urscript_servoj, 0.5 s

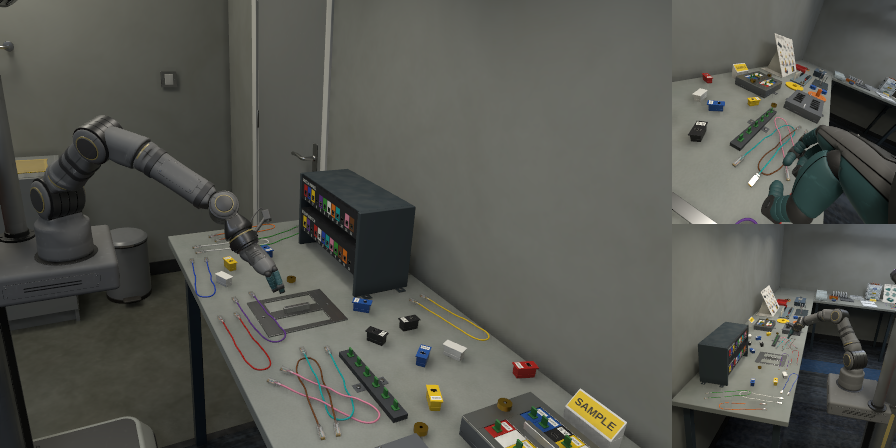R joints 62 42 23 81 120 -26 -84, 480 -451 141, 42 0 -91, 0 -100 0, 12, tips 14 22 91, 14 57 91, 6 36 62. Torso joints 587. Base. Camera 112 -1432 706, 42 83 -36, 90 -44 5
servoj([1.0884, 0.7337, 0.4034, 1.4155, 2.0957, -0.4455, -1.4703])
rq_move(217)
set_thumb([0.014, 0.022, 0.091])
set_index([0.014, 0.057, 0.091])
set_middle([0.006, 0.036, 0.062])
set_torso([0.587])
set_base([0.000, 0.000, 0.0000])

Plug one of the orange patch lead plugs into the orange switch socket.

servoj([1.0849, 0.7330, 0.4011, 1.4165, 2.0933, -0.4457, -1.4660])
rq_move(218)
set_thumb([0.014, 0.022, 0.090])
set_index([0.014, 0.056, 0.092])
set_base([0.040, 0.041, -0.0001])
